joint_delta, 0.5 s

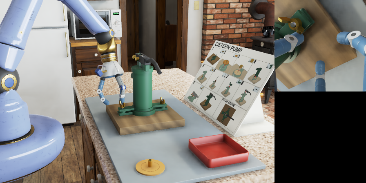R joints -37 25 -6 111 -18 49 -64, 443 163 990, 9 -26 -96, -30 91 -28, 58, tips 0 -37 146, 32 19 146, -32 19 146. Torso joints 588. Base. Camera 192 -940 1377, 28 91 -30, 96 -29 -2

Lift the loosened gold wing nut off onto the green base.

R698427581599575362105458t500523500i481489500m519489500 B500500500
